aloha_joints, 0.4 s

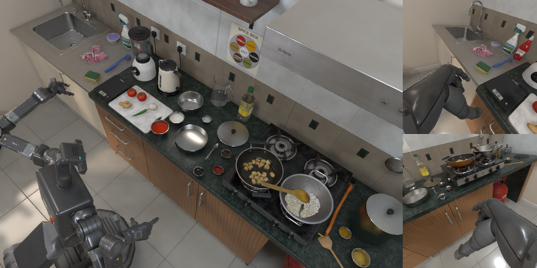R joints -5 65 91 143 104 -101 84, 299 -341 191, 40 58 -71, 82 -57 1, 72, tips 15 -12 123, 15 105 124, 6 44 75, -10 40 66, -22 39 60. L joints 90 128 -57 115 73 -59 102, 342 650 187, 73 -3 -69, -4 -100 0, 47, tips 15 -4 124, 15 -89 126, 6 -43 74, -10 -40 66, -21 -39 60. Torso joints 129. Base. Camera 170 -833 1499, 39 45 -80, 80 -60 5
[1.570, 2.232, -1.002, 2.013, 1.267, -1.033, 1.778, 0.49, 0.015, -0.004, 0.124, 0.015, -0.089, 0.126, 0.006, -0.043, 0.074, -0.010, -0.040, 0.066, -0.021, -0.039, 0.060, -0.084, 1.134, 1.583, 2.499, 1.814, -1.756, 1.472, 0.75, 0.015, -0.012, 0.123, 0.015, 0.105, 0.124, 0.006, 0.044, 0.075, -0.010, 0.040, 0.066, -0.022, 0.039, 0.060, 0.129, 0.000, 0.000, 0.000]

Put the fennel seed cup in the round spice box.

[1.570, 2.232, -1.001, 2.013, 1.266, -1.033, 1.779, 0.50, 0.015, -0.004, 0.124, 0.015, -0.089, 0.125, 0.006, -0.043, 0.075, -0.010, -0.040, 0.066, -0.021, -0.039, 0.060, -0.084, 1.134, 1.582, 2.499, 1.813, -1.756, 1.471, 0.75, 0.015, -0.012, 0.123, 0.015, 0.106, 0.124, 0.006, 0.044, 0.075, -0.010, 0.041, 0.066, -0.021, 0.039, 0.060, 0.129, -0.008, 0.132, -0.156]
